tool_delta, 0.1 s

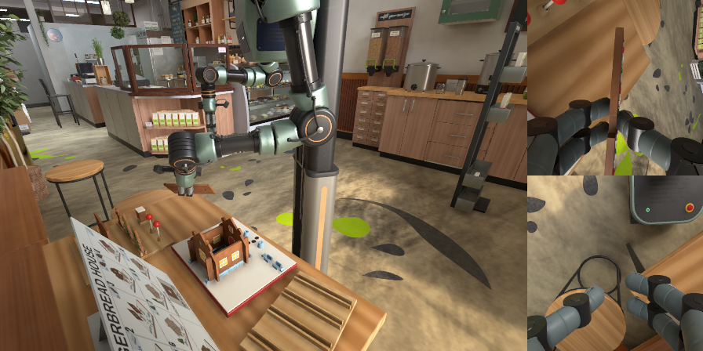R -233 288 1100, -1 100 0, 16 0 -99, 17, tips 0 -18 146, 12 17 147, -12 17 147. L -249 360 725, -24 72 65, 2 -67 74, 0, tips 0 8 145, 12 -9 146, -12 -10 146. Base. Camera 546, -1 42 91, 100 2 0

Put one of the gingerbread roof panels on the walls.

R500501500500500500501i500500500m500500500 L500500499500500500499t500481490i500517492m500516493 B507487566
